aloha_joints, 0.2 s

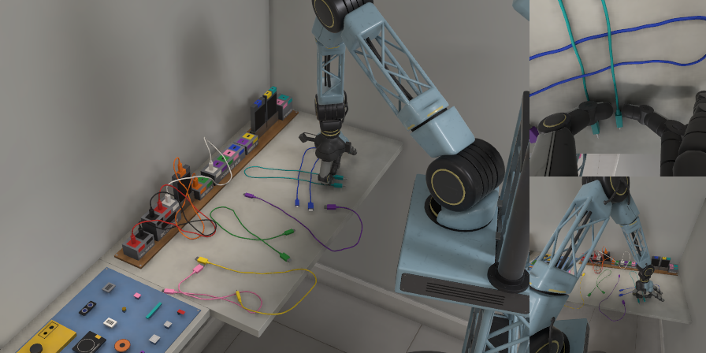R joints 31 50 -18 115 31 17 26, 448 -436 826, -4 -8 -100, -16 -98 9, 12, tips 0 -19 159, 30 124 157, 0 16 160, -30 125 157. Torso joints 592. Base. Camera 116 1435 2290, 22 -76 -61, -96 -27 -2
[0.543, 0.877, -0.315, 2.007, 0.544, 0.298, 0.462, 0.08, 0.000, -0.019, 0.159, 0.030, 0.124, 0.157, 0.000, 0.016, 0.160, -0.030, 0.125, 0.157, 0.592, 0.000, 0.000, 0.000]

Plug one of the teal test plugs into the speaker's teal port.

[0.538, 0.879, -0.318, 2.009, 0.544, 0.291, 0.465, 0.02, 0.000, -0.014, 0.157, 0.030, 0.124, 0.157, 0.000, 0.011, 0.160, -0.030, 0.125, 0.157, 0.592, 0.000, 0.000, 0.000]
